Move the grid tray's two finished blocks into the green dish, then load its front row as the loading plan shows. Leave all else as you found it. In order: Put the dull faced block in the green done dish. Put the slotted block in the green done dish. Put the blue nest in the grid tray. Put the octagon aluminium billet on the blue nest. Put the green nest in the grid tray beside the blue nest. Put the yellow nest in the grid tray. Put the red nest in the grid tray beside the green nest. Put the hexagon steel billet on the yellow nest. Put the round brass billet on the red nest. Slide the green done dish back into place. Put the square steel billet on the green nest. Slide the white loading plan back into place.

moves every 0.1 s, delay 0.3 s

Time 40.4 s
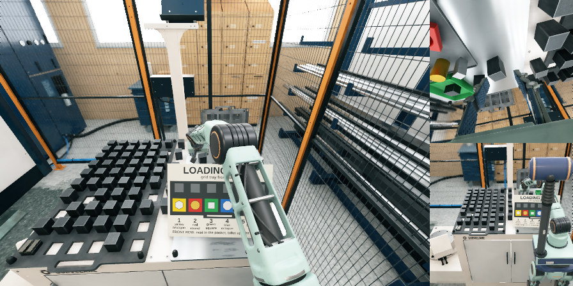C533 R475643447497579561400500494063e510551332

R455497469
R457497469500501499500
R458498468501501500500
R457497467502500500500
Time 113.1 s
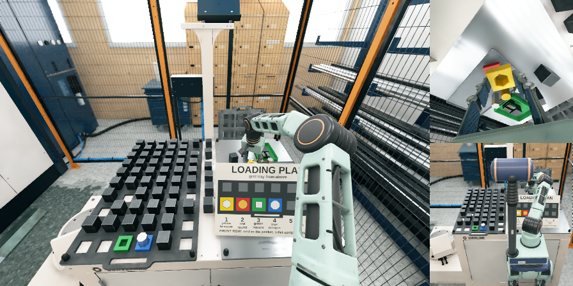C533 R547641424513597522414500551054e558546327

R448493491500496501500
R448493490500496501500
R448494488500495500500e479497501
R449496486500495500500e480498501
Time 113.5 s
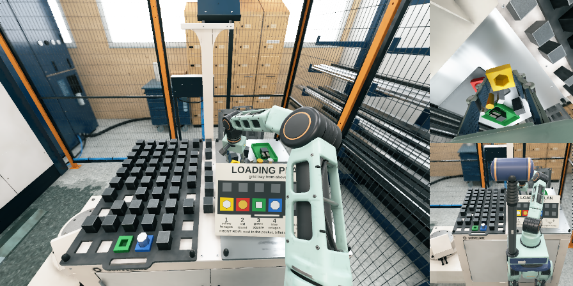C533 R524638420512596523411500546054e548542328

R449496485500495500500e478498500
R450496484500495501500e477498500
R449496483500495501500e477498499
R450496481500495500500e476499499
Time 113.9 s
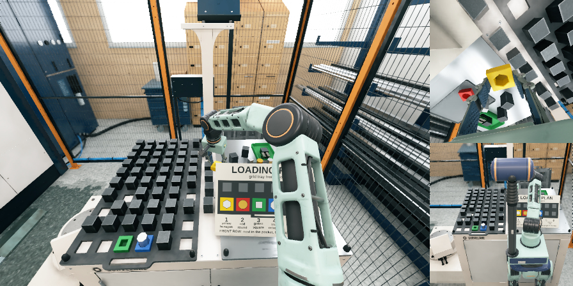C533 R501636415510596524408500539054e539540328

R451497480500495500500e476499499
R451498479500495500500e476500498
R452498478500495501500e476501498
R452499476500495501500e476501497
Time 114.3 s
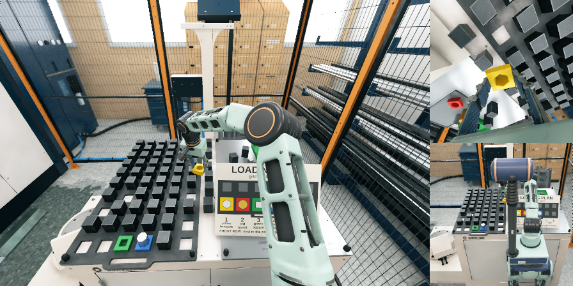C533 R479634408508596525405500532054e528540328

R454499474500495500500e476502496
R454500473500495500500e475503496
R454500473500495500500e474503495
R454501472500495500500e474504495
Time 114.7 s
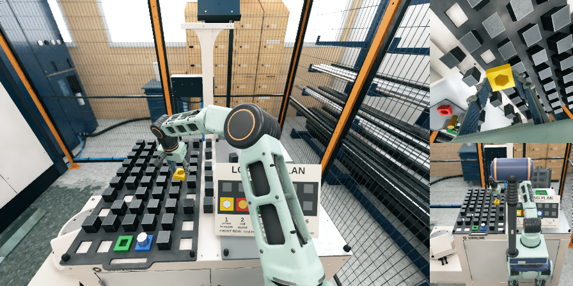C533 R457633398506597526403499525054e517540327

R456502470500495501500e475504494
R457502469500495501500e475504492
R457501469501495501500e474506492
R458502468501496500500e473508492
